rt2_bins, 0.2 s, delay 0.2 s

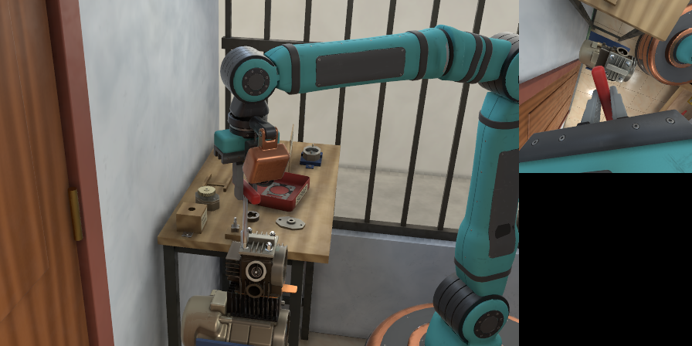R 610 174 225, 1 0 -100, -90 -43 0, 18. Base. Camera 590 1138 712, 0 -91 -42, -100 -1 3

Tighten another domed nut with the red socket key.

0 128 127 124 127 129 150 255 128 128 128
